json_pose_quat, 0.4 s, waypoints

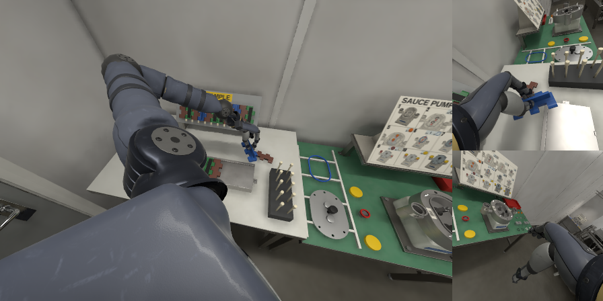R 478 -377 302, 26 0 -97, 97 -1 26, 96, tips 15 -12 123, 21 106 124, 4 106 125, -13 107 122, -28 104 102. L 405 388 146, -4 -29 -95, -98 17 -1, 1, tips 15 -38 124, 24 -53 126, 6 -55 125, -10 -42 56, -22 -42 51. Base. Head 60 52. Camera 88 65 679, 31 53 -79, 87 -50 0
{"right": {"position": [0.478, -0.377, 0.302], "rotation": [0.092, 0.703, 0.699, 0.093], "gripper": 0.096, "thumb": [0.015, -0.012, 0.123], "index": [0.021, 0.106, 0.124], "middle": [0.004, 0.106, 0.125], "ring": [-0.013, 0.107, 0.122], "little": [-0.028, 0.104, 0.102]}, "left": {"position": [0.405, 0.388, 0.146], "rotation": [0.111, 0.634, -0.758, 0.101], "gripper": 0.001, "thumb": [0.015, -0.038, 0.124], "index": [0.024, -0.053, 0.126], "middle": [0.006, -0.055, 0.125], "ring": [-0.010, -0.042, 0.056], "little": [-0.022, -0.042, 0.051]}, "base": [0.000, 0.000, 0.000], "head": [1.048, 0.908]}

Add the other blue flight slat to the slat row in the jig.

{"left": {"position": [0.337, 0.375, 0.142], "rotation": [0.142, 0.432, -0.888, 0.069], "gripper": 0.000, "thumb": [0.017, -0.051, 0.119], "index": [0.022, -0.046, 0.123], "middle": [0.006, -0.049, 0.123], "ring": [-0.011, -0.042, 0.056]}}
